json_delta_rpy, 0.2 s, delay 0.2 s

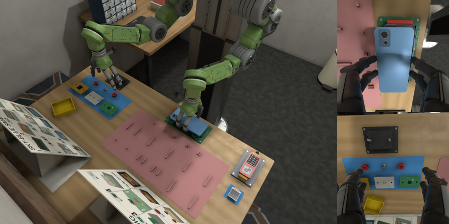R 425 -285 106, 0 0 -100, 0 100 0, 126, tips 18 -74 147, 18 74 147, -18 74 147, -18 -74 147. L 351 152 56, -1 -2 -100, -100 2 1, 73, tips 18 46 147, 18 -43 147, -18 -42 145, -18 47 146. Base. Camera 894 444 889, -50 -37 -79, -61 79 1

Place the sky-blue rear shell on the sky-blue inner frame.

{"left": {"position": {"x": -0.8, "y": -0.5, "z": -1.9}, "grip": 0.46}}
